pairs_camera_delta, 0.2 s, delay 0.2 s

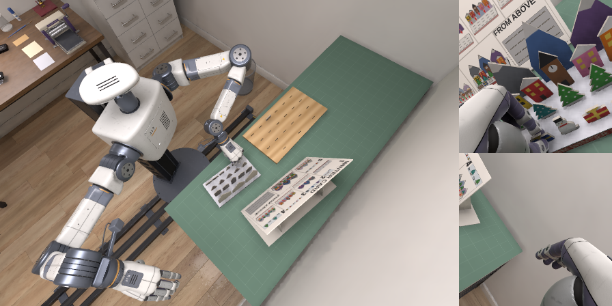R -202 336 651, 8 39 92, 94 27 -19, 96, tips 15 -12 123, 21 106 124, 4 106 125, -13 107 122, -28 104 102. L 25 49 1117, 17 47 86, -69 -56 45, 0, tips 16 -36 124, 17 -52 126, 6 -45 63, -10 -43 56, -22 -41 51. Base. Camera 1877, -8 -39 -92

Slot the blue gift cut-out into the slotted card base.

R: position x=+0 y=+0 z=+0 | L: position x=+0 y=+0 z=+1 grip=+6 thumb thumb_x=+0 thumb_y=+4 thumb_z=+0 index index_x=-2 index_y=-10 index_z=-1 middle middle_x=+0 middle_y=+2 middle_z=+7 ring ring_x=+0 ring_y=+3 ring_z=+5 little little_x=+0 little_y=+1 little_z=+5 | base forward=+0 left=+0 turn_left=+0.0
